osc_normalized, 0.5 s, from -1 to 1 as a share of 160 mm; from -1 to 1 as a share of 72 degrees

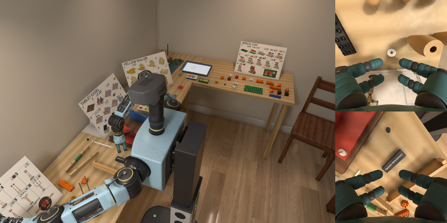R 351 -133 112, 0 0 -100, -68 73 0, 27, tips 19 -22 109, 19 21 109, -19 21 109, -19 -21 109. L 514 506 38, 0 0 -100, 11 99 0, 27, tips 19 21 109, 19 -22 109, -19 -21 109, -19 21 109. Base. Camera -246 686 1212, 27 -73 -64, -93 -35 1

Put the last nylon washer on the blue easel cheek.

[0.000, 0.000, 0.000, 0.000, 0.000, 0.000, 0.52, 0.000, 0.000, 0.000, 0.000, 0.000, 0.000, 0.000, 0.000, 0.000, 0.000, 0.000, 0.000, 0.001, 0.002, -0.080, 0.000, 0.000, 0.000, 0.53, 0.000, 0.000, 0.000, 0.000, 0.000, 0.000, 0.000, 0.000, 0.000, 0.000, 0.000, 0.000, 0.000, 0.000, 0.000]
